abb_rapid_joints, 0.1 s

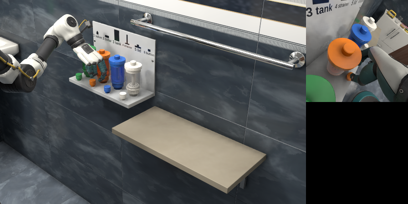R joints 34 8 75 -33 -110 100, 498 -402 109, 11 -5 -99, -39 -92 0, 32, tips 15 23 124, 24 70 125, 6 71 125, -10 40 66, -21 39 60. Torso joints 357. Base. Camera -896 -901 760, 87 17 -46, 20 -98 2
MoveAbsJ [33.6,7.8,75.0,-32.9,-110.4,99.9], vmax, fine, tool0;
g_MoveTo 32.4;
Set_thumb [15.1,23.0,124.1];
Set_index [23.8,70.3,125.1];
Set_middle [6.5,70.6,125.1];
Set_ring [-9.9,40.1,65.8];
Set_little [-21.5,38.7,59.7];
Set_torso [356.9];
Set_base [0.0,0.0,0.0];

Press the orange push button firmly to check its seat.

MoveAbsJ [32.2,7.6,75.2,-33.1,-108.5,101.5], vmax, fine, tool0;
Set_thumb [15.0,23.0,124.1];
Set_index [23.8,70.1,125.1];
Set_middle [6.4,71.1,125.1];
Set_ring [-10.0,40.1,65.4];
Set_little [-21.0,39.2,59.4];
